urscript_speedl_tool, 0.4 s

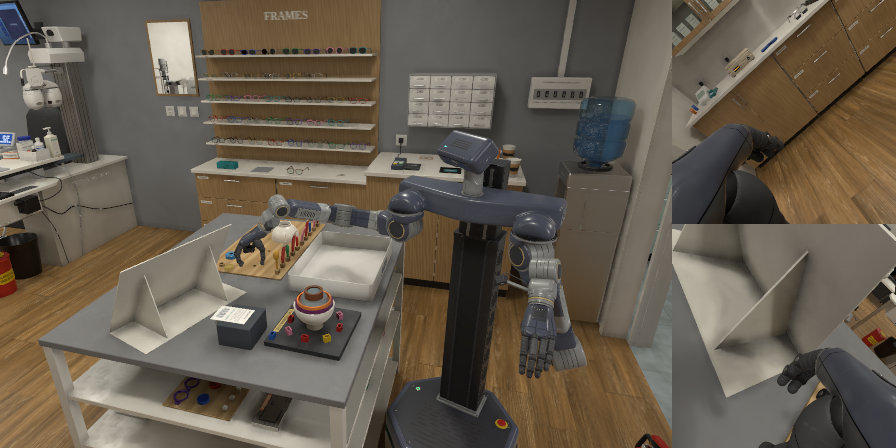R -323 747 1477, 1 100 -4, -100 1 -2, 61, tips 15 9 124, 24 85 125, 6 85 126, -10 40 66, -21 39 59. L 459 737 898, -10 98 -20, 40 22 89, 96, tips 15 12 123, 21 -106 124, 4 -106 125, -13 -107 122, -28 -104 102. Base. Camera 1688, -1 38 93, 100 2 0

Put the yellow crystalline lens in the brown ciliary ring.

speedl(in_tool([-0.174, 0.127, 0.061, -0.01, -0.03, 0.15]), a=5) # right
rq_move(92) # right
set_thumb([0.000, 0.000, 0.000]) # right
set_index([0.000, 0.000, 0.000]) # right
set_middle([0.000, 0.000, 0.000]) # right
set_ring([0.000, 0.000, 0.000]) # right
set_little([0.000, 0.000, 0.000]) # right
speedl(in_tool([0.000, 0.000, 0.000, 0.00, 0.00, 0.00]), a=5) # left
rq_move(0) # left
set_thumb([0.000, 0.000, 0.000]) # left
set_index([0.000, 0.000, 0.000]) # left
set_middle([0.000, 0.000, 0.000]) # left
set_ring([0.000, 0.000, 0.000]) # left
set_little([0.000, 0.000, 0.000]) # left
set_base([0.000, 0.000, 0.000])
